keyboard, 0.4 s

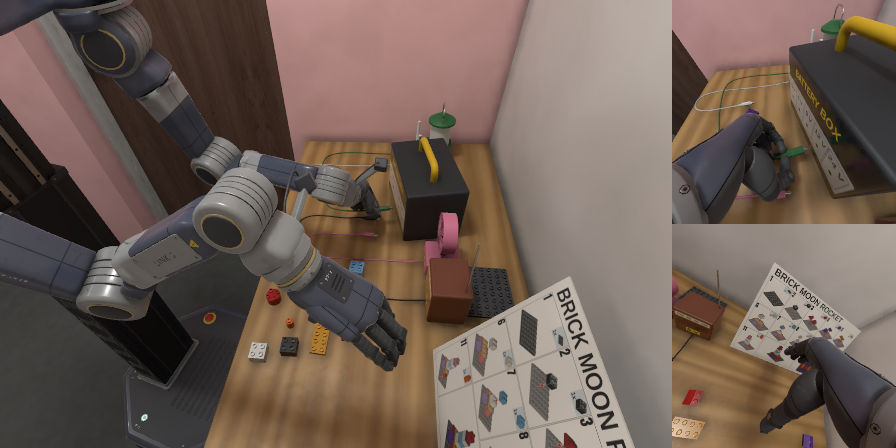R -6 457 242, 0 100 0, 94 0 -34, 96, tips 15 -12 123, 21 106 124, 4 106 125, -13 107 122, -28 104 102. L 63 647 662, 50 86 -4, 10 -10 -99, 0, tips 18 -35 106, 19 -55 108, 7 -44 67, -10 -42 59, -21 -40 54. Base. Camera 693, -5 72 69, 100 7 0

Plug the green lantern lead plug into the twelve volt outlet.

L> d15 r1 w2 little -1 0 -2
